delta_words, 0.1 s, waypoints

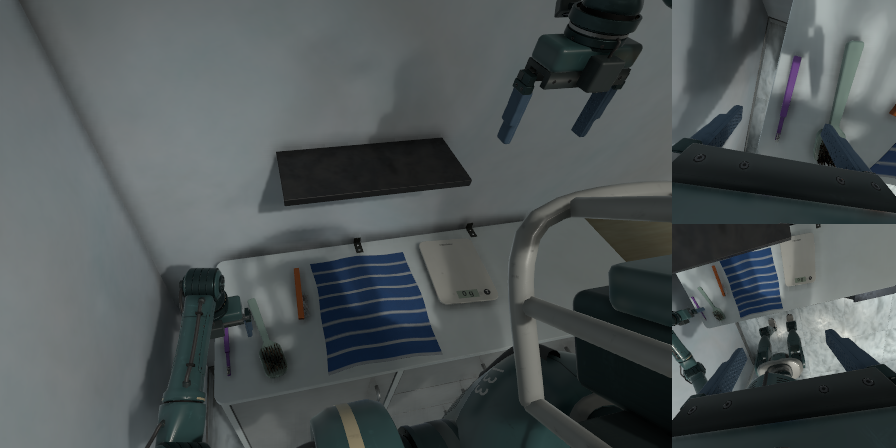R 305 273 451, 0 100 0, 98 0 21, 110. L -224 803 393, -1 100 -1, 97 1 26, 110. Base. Camera 864, 3 73 69, 100 -4 0

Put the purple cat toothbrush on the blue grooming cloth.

R right 0 L down 22 away 4 tipaway 1 close 40 B500500500
